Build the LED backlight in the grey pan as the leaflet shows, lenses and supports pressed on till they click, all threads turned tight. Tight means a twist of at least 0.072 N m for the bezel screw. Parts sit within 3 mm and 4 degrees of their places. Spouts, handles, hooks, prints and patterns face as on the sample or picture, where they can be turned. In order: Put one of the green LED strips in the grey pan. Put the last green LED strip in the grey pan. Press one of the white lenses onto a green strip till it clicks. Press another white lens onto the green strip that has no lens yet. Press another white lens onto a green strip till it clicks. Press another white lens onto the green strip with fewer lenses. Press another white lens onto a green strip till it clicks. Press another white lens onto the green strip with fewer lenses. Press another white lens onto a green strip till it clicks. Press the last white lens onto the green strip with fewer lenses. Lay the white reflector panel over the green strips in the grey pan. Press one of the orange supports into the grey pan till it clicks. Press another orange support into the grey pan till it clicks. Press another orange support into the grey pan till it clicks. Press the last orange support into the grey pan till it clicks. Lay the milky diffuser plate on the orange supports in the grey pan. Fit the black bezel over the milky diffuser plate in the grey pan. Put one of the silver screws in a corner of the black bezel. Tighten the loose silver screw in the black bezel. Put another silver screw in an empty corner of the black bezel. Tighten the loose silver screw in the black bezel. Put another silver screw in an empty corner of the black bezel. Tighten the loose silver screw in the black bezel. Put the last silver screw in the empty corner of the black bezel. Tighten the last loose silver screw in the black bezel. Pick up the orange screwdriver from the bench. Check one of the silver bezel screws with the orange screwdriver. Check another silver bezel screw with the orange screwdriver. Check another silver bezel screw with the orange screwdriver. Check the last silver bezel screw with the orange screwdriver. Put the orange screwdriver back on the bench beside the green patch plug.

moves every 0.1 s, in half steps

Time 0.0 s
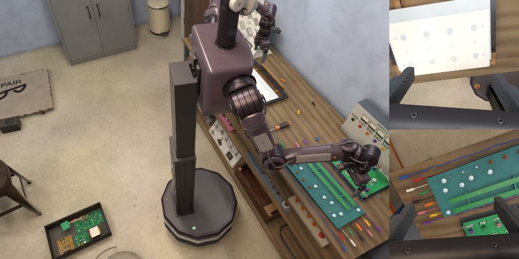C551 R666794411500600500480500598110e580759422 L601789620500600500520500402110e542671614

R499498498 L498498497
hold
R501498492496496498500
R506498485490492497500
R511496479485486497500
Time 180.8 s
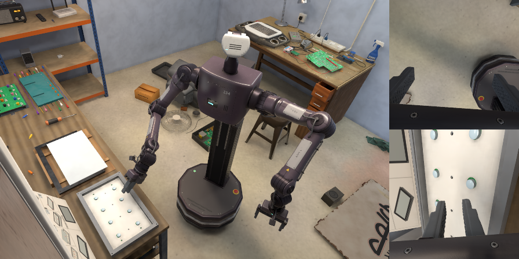C543 R428810449449571452547570554022e459766566 L605800411500600500413500548110e639682459

R448486515494480513500e448464532
R447490524496478512500e445456535
R449494534499476509500e445450540
R452498546504476505500e448444543
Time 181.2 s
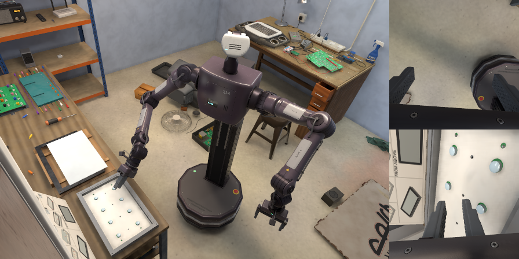C543 R416808455452566442531574560022e447757575 L605800411500600500413500548110e639682459

R450502559507478501500e449438544
R452506573509478496500e454432547
R454510590516480491500e459426549
R455510607520486490500e465420547
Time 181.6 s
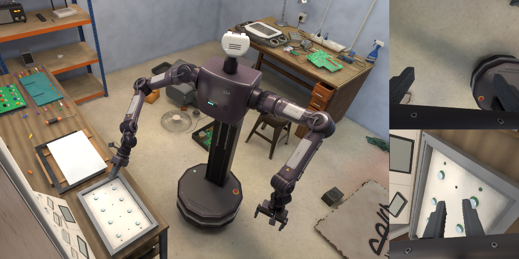C543 R407810470462572442524568569022e436741586 L605799411500600500413500548110e639682459

R456508621523492487500e472418548
R457504634527496481500e480420547
R462498645528500478500e488420544
R469492653530506479500e494420543
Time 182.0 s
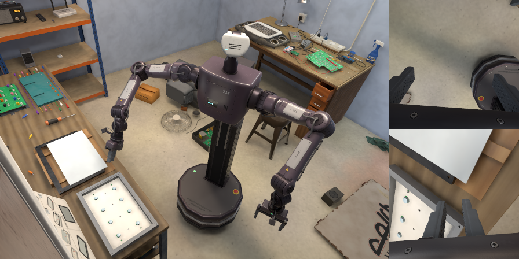C543 R397811503476588458531548582022e432722598 L605799411500600500413500548110e639682459

R474482655530512479500e502426542
R480474653528518478500
R488470647528520478500
R495466638527522481500
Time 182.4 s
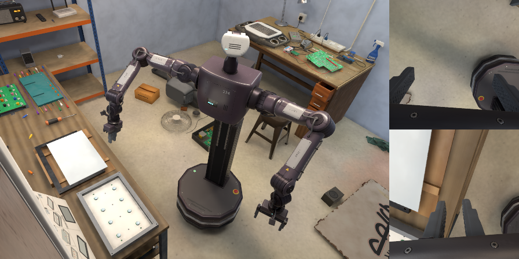C543 R394805536487597480548523584022e433704607 L605799411500600500413500548110e638682459

R501464625523524482500e515454526
R506462610519524484500e517464526
R506464590516522487500e516464519
R509470576513518490500e513470512
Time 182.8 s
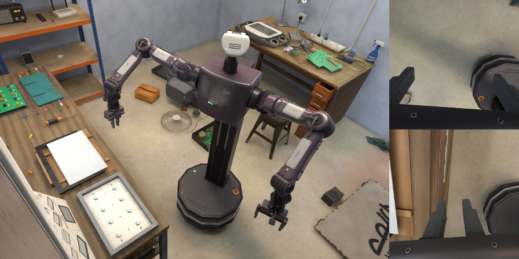C543 R394798557495600494563508577022e438693613 L605799411500600500413500548110e638682459

R511474558510514492500
R507478538507510495500
R505490524505506496500
hold
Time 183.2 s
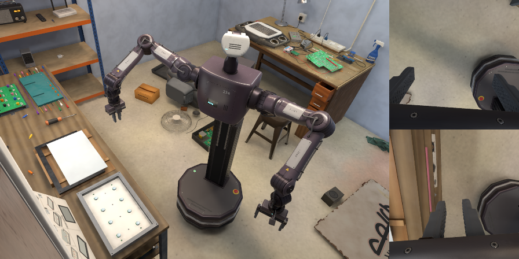C543 R396794566500600500570500572022e440688615 L605799411500600500412500548110e638682459

hold
hold
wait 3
R504498500
hold
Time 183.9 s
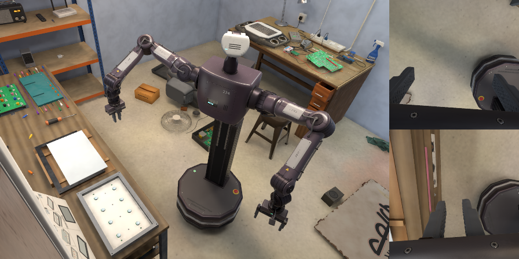C543 R396794566500600500569500572022e440688615 L605799411500600500413500548110e638682459

hold
hold
B500499500
B500495500
B499489499
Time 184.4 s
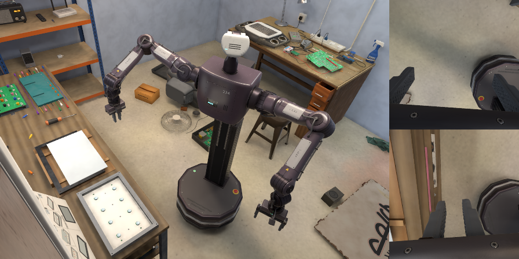C543 R396793566500600500569500572022e439688615 L605800411500600500413500548110e638682460

B498484499
B498478498
B498473498
B498468497
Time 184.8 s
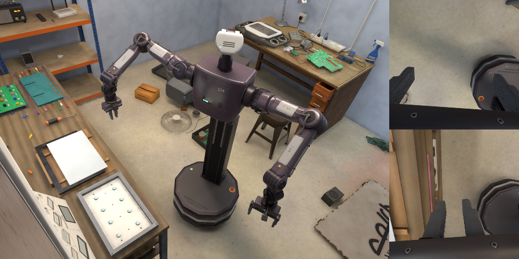C543 R388793572500600500570500572022e432688621 L596799416500600500413500549110e630682464

B497463497
B497459497
B496455497
B496451496
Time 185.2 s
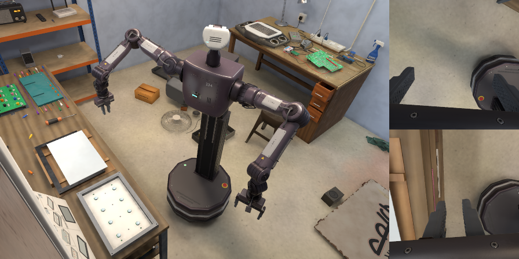C543 R376793582500600500570500571022e418688632 L582799424500600500413500550110e614682473

B496447495
B496444495
B495441495
B495439496
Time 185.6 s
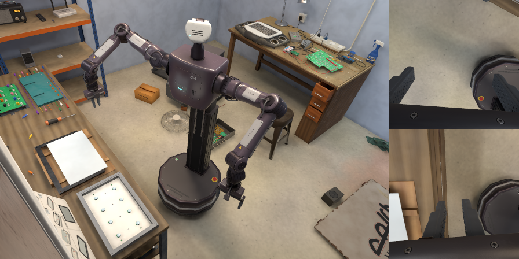C543 R353794600500600500572500570022e398688648 L557799439500600500414500551110e592682486

B494437495
B494436495
B495435495
B495434495
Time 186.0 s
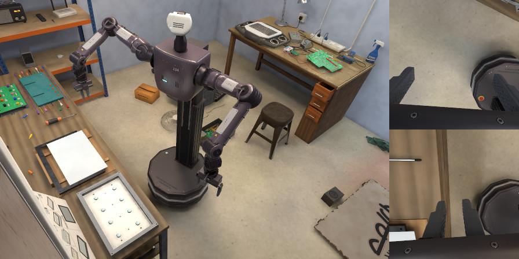C543 R330794619500600500573500569022e376688666 L532799455500600500415500552110e567682502

B494433494
B494434494
B495435495
B495436495
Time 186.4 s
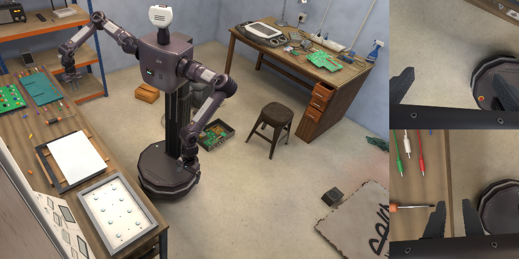C543 R306794640500600500574500568022e353688686 L505799472500600500416500554110e542682518

B495437495
B495439495
B495442496
B495446496
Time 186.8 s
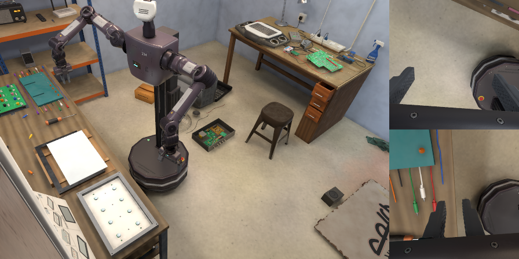C543 R287794656500600500575500567022e332688704 L484799486500600500416500555110e518682533

B496449496
B496452496
B497456497
B497461497
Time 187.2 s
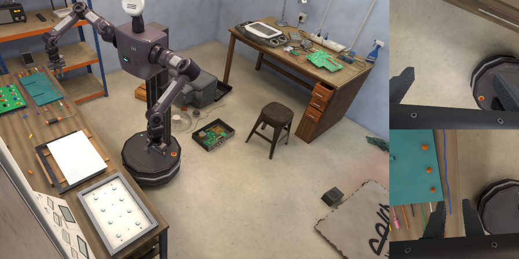C543 R268794674500600500575500566022e316688718 L463799501500600500417500556110e500682546

B497465497
B497470497
B498475498
B499481499
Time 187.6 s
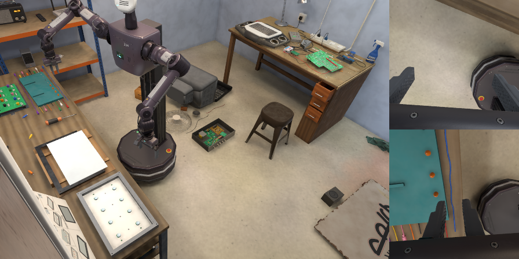C543 R258794684500600500576500565022e306688728 L451799509500600500418500557110e489682554

B499486499
B499491499
hold
hold
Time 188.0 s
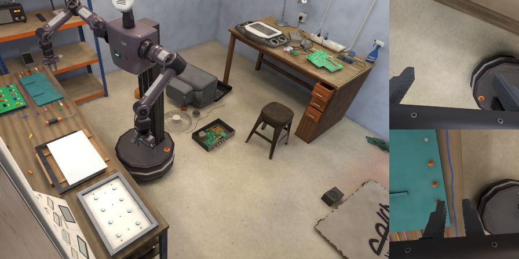C543 R254794687500600500576500565022e303688731 L447799512500600500418500557110e485682556

hold
hold
hold
hold
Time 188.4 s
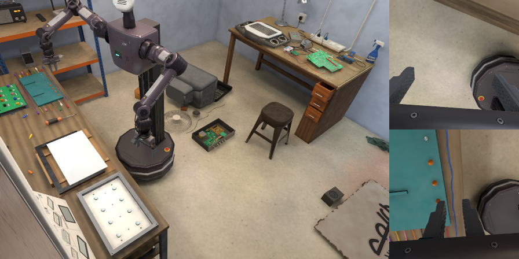C543 R255794686500600500576500565022e303688731 L447799511500600500418500557110e485682556

R490514502500506500500
R479532502500514500500
R465552503500522500500
R452566504500528500500
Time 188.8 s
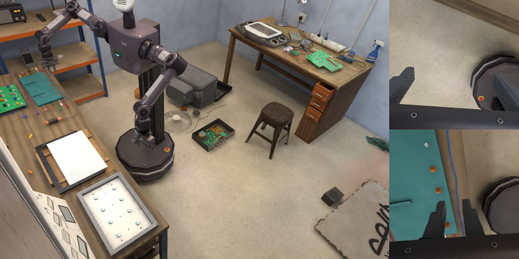C543 R250800687500600500582500557022e300694728 L447799512500600500418500557110e485682556

R448572504500532500500
R451570502501530502500
R462554502501524502500
R476534503501516502500
